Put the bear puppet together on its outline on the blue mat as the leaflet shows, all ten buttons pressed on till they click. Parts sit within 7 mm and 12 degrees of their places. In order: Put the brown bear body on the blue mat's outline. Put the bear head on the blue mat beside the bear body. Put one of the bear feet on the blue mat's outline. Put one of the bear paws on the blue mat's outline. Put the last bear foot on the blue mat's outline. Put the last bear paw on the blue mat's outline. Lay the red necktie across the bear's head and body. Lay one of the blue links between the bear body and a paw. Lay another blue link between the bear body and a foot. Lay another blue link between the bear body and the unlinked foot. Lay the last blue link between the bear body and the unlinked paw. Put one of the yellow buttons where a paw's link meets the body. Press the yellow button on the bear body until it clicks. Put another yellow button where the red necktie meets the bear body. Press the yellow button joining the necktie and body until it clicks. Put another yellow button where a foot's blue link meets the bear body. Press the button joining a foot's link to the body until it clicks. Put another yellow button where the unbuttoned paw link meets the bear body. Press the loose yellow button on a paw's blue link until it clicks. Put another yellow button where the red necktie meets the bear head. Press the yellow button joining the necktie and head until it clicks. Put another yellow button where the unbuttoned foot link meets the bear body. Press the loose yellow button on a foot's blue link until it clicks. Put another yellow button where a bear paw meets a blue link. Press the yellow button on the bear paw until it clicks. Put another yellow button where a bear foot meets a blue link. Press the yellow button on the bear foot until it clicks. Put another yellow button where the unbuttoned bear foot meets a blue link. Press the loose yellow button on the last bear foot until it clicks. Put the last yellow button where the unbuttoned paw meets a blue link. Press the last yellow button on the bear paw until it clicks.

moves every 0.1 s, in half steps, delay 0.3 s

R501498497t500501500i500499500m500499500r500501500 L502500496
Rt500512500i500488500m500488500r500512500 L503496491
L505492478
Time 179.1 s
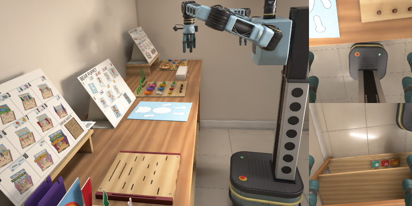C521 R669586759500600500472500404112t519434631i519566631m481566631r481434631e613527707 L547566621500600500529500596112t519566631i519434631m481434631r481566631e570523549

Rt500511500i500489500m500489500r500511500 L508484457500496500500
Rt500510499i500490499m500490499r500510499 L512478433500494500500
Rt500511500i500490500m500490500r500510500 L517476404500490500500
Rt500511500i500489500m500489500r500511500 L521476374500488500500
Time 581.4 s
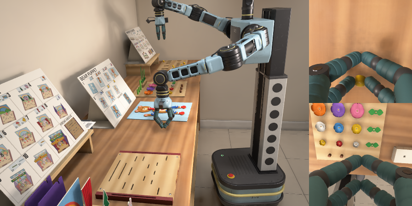C521 R508556684503600500510500599000t519495630i519508630m481507630r481493630e572523719 L502636521499599490401500514000t519507631i519494631m481486631r481513630e577561519

L503506501
L503504501
hold
L503502501t500498499
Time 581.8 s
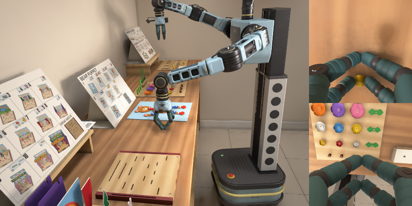C521 R508556684503600500510500599000t519495630i519508630m481507630r481493630e572523719 L502637521499600497401500514000t519507631i519494631m481486631r481513630e577562519

hold
hold
hold
hold
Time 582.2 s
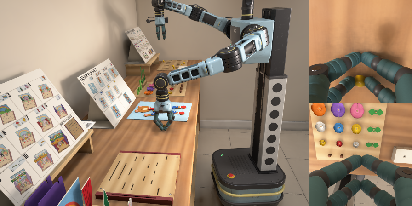C521 R508556684503600500510500599000t519495630i519508630m481507630r481493630e572523719 L502638521500600497401500514000t519508630i519494631m481486631r481513630e577563519

Lt500499500i500502499m500503499r500497499
Lt500505501i500495500m500500499r500501500
Lt500511500i500488500m500497500r500504500
Lt500512501i500486501m500496501r500505501
Rm500496499 Lm500496501r500505501
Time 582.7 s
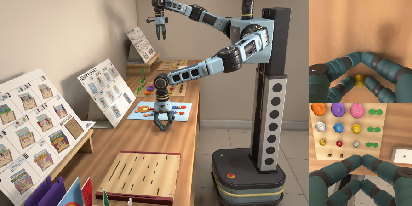C521 R508556685503600500510500599000t519495630i519508630m481507630r481493630e572523719 L502638521500600497401500514000t519508630i519494631m481486631r481513630e577563519

Li500494500r500503500
Lt500501500i500498500m500499500
hold
Lt500499500
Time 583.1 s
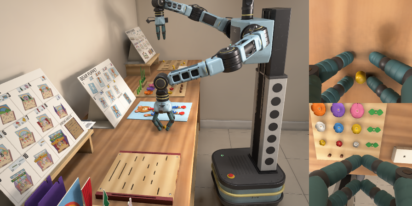C521 R508556684503600500510500599000t519495630i519508630m481507630r481493630e572523719 L502638521500600497401500514021t519519631i519482631m481482631r481517631e577563519

Li500501500
Lt500499500
L501496502
hold
L501494502
L502494503
L504492507502500499500
L506490513
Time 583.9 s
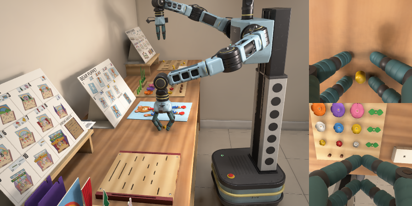C521 R508556684503600500510500599000t519495630i519508630m481506630r481493630e572523719 L502638521500600497401500514022t519519631i519481631m481482631r481519631e577563519

L507488522504500500500
L508488531507500500500
L508492538509500499500
L507494536
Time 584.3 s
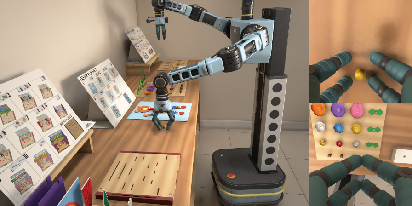C521 R508556684503600500510500599000t519495630i519508630m481506630r481493630e572523719 L502637522500600497401500514022t519519631i519481631m481482631r481519631e577563519

L506496532506500498500
L506498520
L505498511
Rm500497498
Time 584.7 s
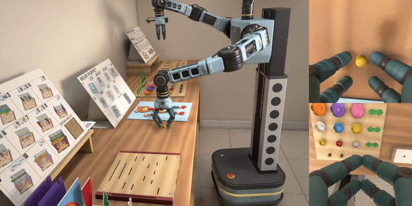C521 R508556684503600500510500599000t519495630i519508630m481506630r481493630e572523719 L503636527500600501401500514022t519519631i519481631m481482631r481519631e577562519

hold
hold
Rm500497499 L500506500
L500514500
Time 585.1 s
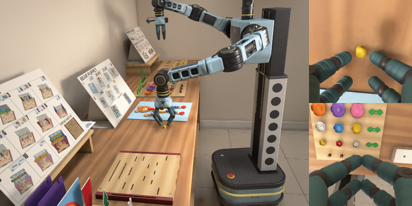C521 R508556684503600500510500599000t519495630i519508630m481507630r481493630e572523719 L503636529501600503401500514022t519519631i519481631m481482631r481519631e578562519

L502516499
L502512499
hold
hold
L503500501
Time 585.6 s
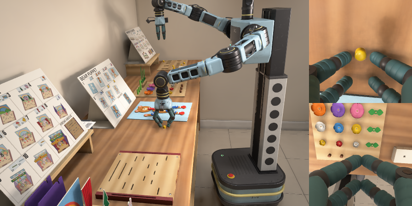C521 R508556685503600500510500599000t519495630i519508630m481507630r481493630e572523719 L503638529501600503401500514022t519519631i519481631m481482631r481519631e577563519

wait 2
Lt500494500i500505500m500505500r500496500
L502498499
Li500505500m500505500
L503500501t500494500i500505500m500505500r500496501
Rm500496499 L503500501t500499500i500501500m500505500r500496501
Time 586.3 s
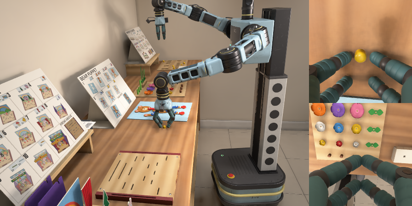C521 R508556685503600500510500599000t519495630i519508630m481507630r481493630e572523719 L503638529500600503401500514020t519518631i519482631m481482631r481518631e577563519

Lm500505500r500496501
Li500500499m500505500r500494500
Lm500505500r500494500
Lm500505500r500493500
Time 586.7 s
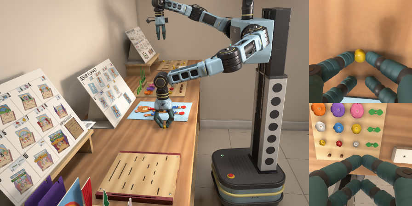C521 R508556685503600500510500599000t519495630i519508630m481507630r481493630e572523719 L503638529500600503401500514012t519513632i519485632m481488631r481514631e577563519

Lt500497499i500504499m500503499r500497499
Lt500495498i500508498m500505497r500495497
L503498501
L503494501t500495498m500505497r500495497
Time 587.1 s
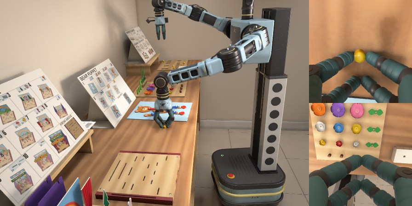C521 R508556685503600500510500599000t519495630i519508630m481506631r481493630e572523719 L503638529500600503401500514013t519514631i519484631m481493631r481508632e577563519

L503492501
hold
L503494501
hold
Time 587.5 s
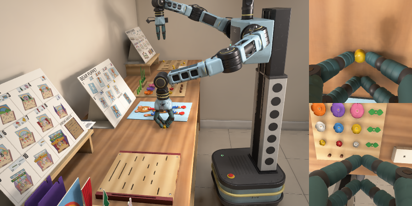C521 R508556685503600500510500599000t519495630i519508630m481506631r481493630e572523719 L503638529501600503401500514011t519513631i519486631m481494630r481507631e577563519

Rm500497498
hold
hold
L501494502
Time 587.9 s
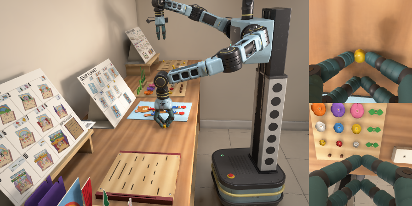C521 R508556685503600500510500599000t519495630i519508630m481506631r481493630e572523719 L503638529501600503401500514011t519512631i519485631m481494630r481507631e577563519

L501490502
L501480502
L503472501
L503466501
L503466501
hold
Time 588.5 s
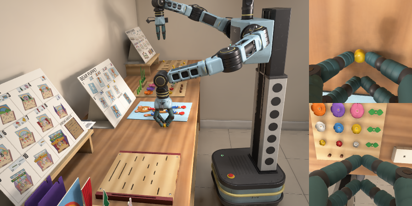C521 R508556685503600500510500599000t519495630i519508630m481507630r481493630e572523719 L503636529501600503401500514011t519512631i519485631m481494630r481507631e577563519

L503486501
hold
hold
hold
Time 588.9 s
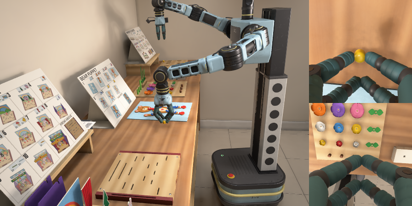C521 R508556685503600500510500599000t519495630i519508630m481507630r481493630e572523719 L503632529500600503401500514011t519512631i519485631m481494630r481507631e578561518

L500492512
L498484527500502500500
L495472551500506500500
L491462575500512500500
L486460604501518502500e467484531
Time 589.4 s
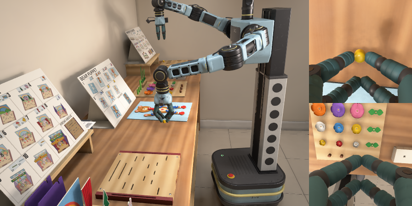C521 R508556684503600500510500599000t519495630i519508630m481507630r481493630e572523719 L503631529501600503401500514011t519512631i519485631m481494630r481507631e578561518

L482464628500522500500
L480478646500526500500
L479492652500526500500
L482508642500524500500
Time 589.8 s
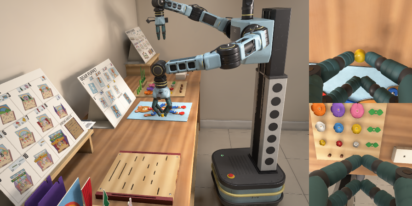C521 R508556684503600500510500599000t519495630i519508630m481507630r481493630e572523719 L501626539501600503402500519011t519512631i519485631m481494630r481507631e575559520

L484518622501520502500t500496499i500508497
L490520592501514502500
L494518565
L497512540
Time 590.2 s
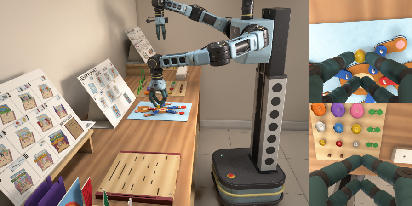C521 R508556685503600500510500599000t519495630i519508630m481507630r481493630e572523719 L498624563501600502406500533011t519512631i519485631m481494630r481507631e567559530

hold
L501502509
hold
hold
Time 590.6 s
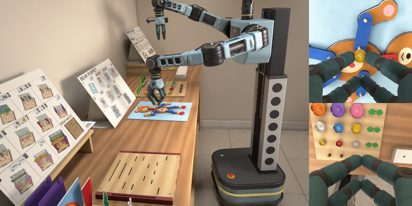C521 R508556685503600500510500599000t519495630i519508630m481507630r481493630e572523719 L496627575501600503408500539011t519513631i519486631m481494630r481507631e563560538

hold
hold
L503500498500502500500
L505504497
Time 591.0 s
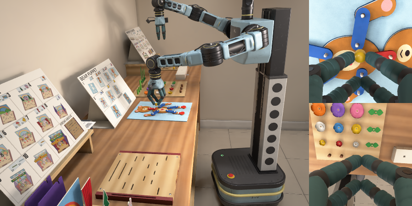C521 R508556685503600500510500599000t519495630i519508630m481507630r481493630e572523719 L496628576501600503408500539011t519513631i519486631m481494630r481507631e562561539

L507508496
L507512496
L507514496
L507514496
L505514497
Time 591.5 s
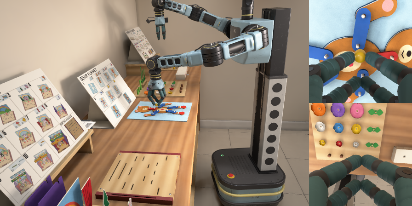C521 R508556685503600500510500599000t519495630i519508630m481507630r481493630e572523719 L496628576501600503408500539011t519513631i519486631m481494630r481507631e563561539

L503514498
L502514499
L502514499
L503512501
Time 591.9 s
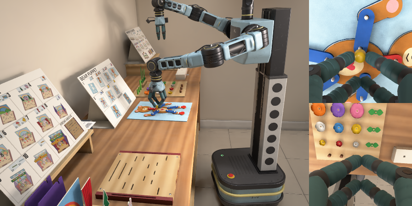C521 R508556685503600500510500599000t519495630i519508630m481507630r481493630e572523719 L497631575501600503408500539011t519513631i519486631m481494630r481507631e563562538

L503512501
L503510501
L503508501
hold
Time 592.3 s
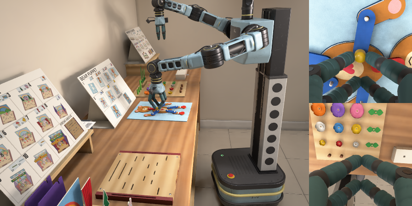C521 R508556685503600500510500599000t519495630i519508630m481507630r481493630e572523719 L496633575501600503408500539011t519513631i519486631m481494630r481507631e563563539

L503502501
hold
hold
hold
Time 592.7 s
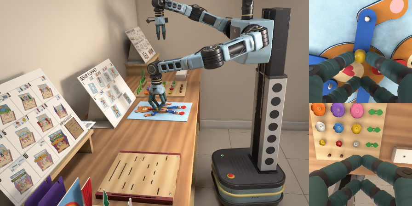C521 R508556685503600500510500599000t519495630i519508630m481507630r481493630e572523719 L496635575501600503408500539011t519513631i519486631m481494630r481507631e563564539

L502498499t500497499i500505498m500503499r500497499
L503496498t500499500i500502500m500501500r500499500
L503492498t500501500i500499500m500499500r500501500
L503486498t500504500i500496500m500497500r500503500
L504480500t500506500i500495500m500493500r500507500
L503478501t500506500i500494500m500490500r500509500
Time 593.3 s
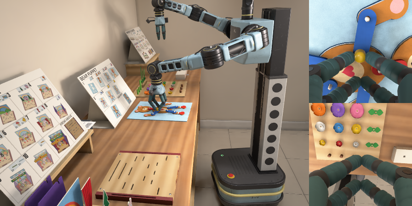C521 R508556685503600500510500599000t519495630i519508630m481507630r481493630e572523719 L497635575501600503408500539012t519513631i519485631m481494631r481507631e563564539

L503482501t500502500i500499500
Lm500494500r500505500
hold
hold
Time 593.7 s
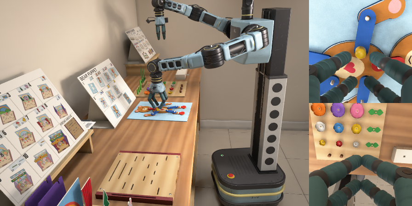C521 R508556685503600500510500599000t519495630i519508630m481507630r481493630e572523719 L497632575501600503408500539023t519519631i519480631m481487631r481514631e563563538

Rm500496499 Li500501500
hold
Lt500494500i500506500m500504500r500495500
hold
Lt500494500i500506500m500504500r500495500
Lt500494500i500506500m500504500r500495500
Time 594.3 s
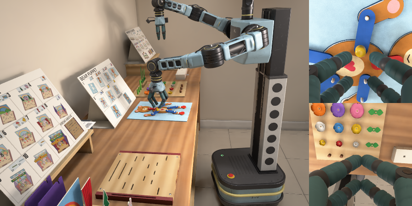C521 R508556685503600500510500599000t519495630i519508630m481506630r481493630e572523719 L497631575501600503408500539020t519518631i519482631m481483631r481518631e563562538

L502502499t500494500i500506500m500504500r500495500
L502506499t500494500i500506500m500504500r500495500
L502510499t500495500i500506500m500504500r500495500
L504512500m500504500r500495500
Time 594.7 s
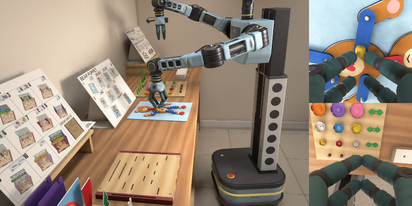C521 R508556685503600500510500599000t519495630i519508630m481506630r481493630e572523719 L497631575501600503408500539005t519510631i519489631m481487631r481512631e563562538

L504512500m500504500r500496500
L504510500m500504500
Lt500496498i500506497m500503499r500496498
Rm500497498 Lt500492496i500511495m500507496r500491495
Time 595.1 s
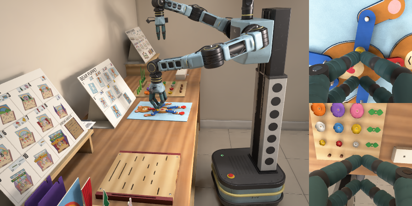C521 R508556685503600500510500599000t519495630i519508630m481506630r481493630e572523719 L496633575501600503408500539000t519506632i519493632m481491631r481506631e563563539

L503504501t500491496i500512494m500509495r500490495
L503496501i500514494m500510495r500490495
L504490500t500490495i500515493m500511495r500489494
L504490500502500499500t500489495i500516492m500512494r500488494
Lt500493497i500510495m500507497r500493497
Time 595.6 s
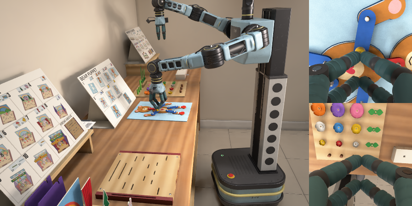C521 R508556685503600500510500599000t519495630i519508630m481507630r481493630e572523719 L497633575500600502408499539000t519506632i519493632m481493630r481505631e563563539

Li500511495r500492496
L502498499t500492496i500512494m500509496r500491495
Lt500491496i500514493m500510495r500489495
Lt500490496i500515493m500512495r500488494
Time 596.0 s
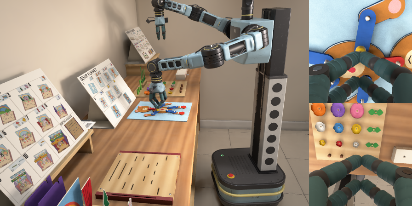C521 R508556685503600500510500599000t519495630i519508630m481507630r481493630e572523719 L497632575501600503408500539000t519505631i519494632m481493630r481505631e563563538

R504500502m500497499 L503498501t500490495i500516492m500513494r500487493
R513504509t500497500i500501499m500501500r500499499 L503496501t500489495i500517491m500514493r500486493
R523508521t500490501i500507501m500510501r500490501 L503492501t500495497i500509496m500505497r500494497
R543518541500502500500t500485501i500512501m500515501r500485501 L503486501t500497499i500506498m500502499r500497499
R562528563500506500500 L504480500t500498498i500505497
R584538586500510500500t500493500i500507500m500508500r500492500 L516466492r500498498
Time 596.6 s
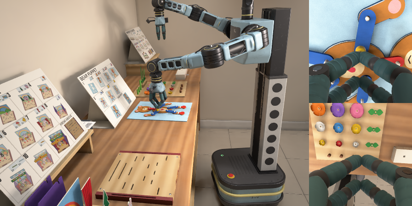C521 R508556685503600500510500599000t519495630i519508630m481507630r481493630e572523720 L497632575501600503408500539000t519505631i519494632m481493630r481504630e563563538

R602546603500514500500t500498500m500502500r500498500 L533452481t500497498r500497498
R616552613499518498500 L556434469
R624554615499520498500t500501500i500499500 L574422457t500497499i500505498
R626556614499520498500i500499500m500499500r500501500 L594416442499502498500
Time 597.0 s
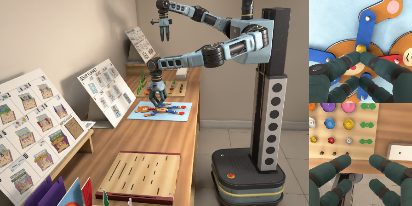C521 R516560694502600500513500599023t519480631i519519631m481520631r481480631e579527731 L497629575501600503408500539000t519506631i519493631m481492631r481505631e564561537

R626556614501520497500 L609418432
R627556613501520497500m500499500r500501500 L618420429498502497500
R627556613501520497500 L623420425498502497500t500498499
R629556612501520497500m500499500r500501500 L623420425i500504498
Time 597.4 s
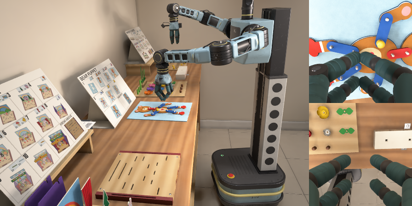C521 R535569712502600499523501597022t519481631i519519631m481520631r481480631e598536747 L507618569500600503408499539000t519506631i519493631m481492631r481505630e571557525

R630556609501520497500e645580500 L625422424499502498500
R631558608501520497500e642568485 L625422424499502498500
R632558605501520497500e650544470 L623426425498502497500
R634558604501520497500e647510458 L613432432498502497500
